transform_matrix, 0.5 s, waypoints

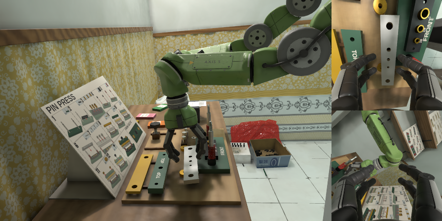R 458 -82 284, 0 100 1, 50 0 87, 55, tips 18 -35 147, 18 35 147, -18 35 147, -18 -35 146. L 442 84 66, -11 0 -99, -99 -4 11, 48, tips 18 32 146, 18 -32 147, -18 -32 146, -18 32 146. Base. Camera 393 753 420, 14 -94 -31, -99 -12 -9
right matrix: -0.867 0.499 -0.002 0.458 -0.005 -0.004 1.000 -0.082 0.499 0.867 0.006 0.284; gripper: 0.055; thumb: 0.018 -0.035 0.147; index: 0.018 0.035 0.147; middle: -0.018 0.035 0.147; ring: -0.018 -0.035 0.146
left matrix: 0.039 -0.993 -0.112 0.442 -0.999 -0.039 0.000 0.084 -0.004 0.112 -0.994 0.066; gripper: 0.048; thumb: 0.018 0.032 0.146; index: 0.018 -0.032 0.147; middle: -0.018 -0.032 0.146; ring: -0.018 0.032 0.146
base: 0.000 0.000 0.000

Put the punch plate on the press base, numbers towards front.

right matrix: -0.866 0.499 -0.002 0.457 -0.005 -0.004 1.000 -0.080 0.499 0.866 0.006 0.284
left matrix: 0.048 -0.992 -0.113 0.435 -0.999 -0.048 -0.001 0.083 -0.004 0.113 -0.994 0.039
